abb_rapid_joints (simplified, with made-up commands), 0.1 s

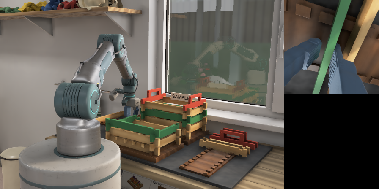R joints -44 59 68 1 53 24, 526 489 39, -1 2 -100, -33 94 2, 20. Torso joints 200. Base. Camera -356 -987 526, 54 82 -18, 84 -55 1
MoveAbsJ [-44.2,58.7,68.1,1.4,52.8,24.1], v10, fine, tool0;
g_MoveTo 20.1;
Set_torso [199.8];
Set_base [0.0,0.0,0.0];

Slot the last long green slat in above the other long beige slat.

g_MoveTo 0.1;
Set_base [0.2,0.1,0.0];
